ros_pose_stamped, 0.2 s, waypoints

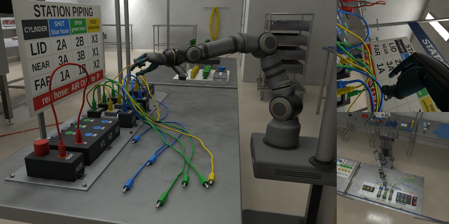R 618 223 167, 81 11 -57, 33 71 62, 12, tips 13 22 104, 13 57 106, 5 36 63. Base. Camera 295 1216 357, 19 -93 -31, -98 -20 0
pose: {position: {x: 0.6185, y: 0.2229, z: 0.1675}, orientation: {x: 0.309, y: 0.831, z: 0.219, w: 0.409}}
gripper: {position: 0.0117}
thumb: {thumb_x: 0.0126, thumb_y: 0.0223, thumb_z: 0.1045}
index: {index_x: 0.0126, index_y: 0.0567, index_z: 0.1055}
middle: {middle_x: 0.0054, middle_y: 0.0365, middle_z: 0.0627}
base: {forward: 0.0000, left: 0.0000, turn_left: 0.000}

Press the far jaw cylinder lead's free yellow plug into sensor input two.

pose: {position: {x: 0.6044, y: 0.2818, z: 0.1479}, orientation: {x: 0.342, y: 0.846, z: 0.263, w: 0.312}}
gripper: {position: 0.0119}
thumb: {thumb_x: 0.0129, thumb_y: 0.0217, thumb_z: 0.1044}
index: {index_x: 0.0125, index_y: 0.0565, index_z: 0.1055}
middle: {middle_x: 0.0054, middle_y: 0.0365, middle_z: 0.0629}
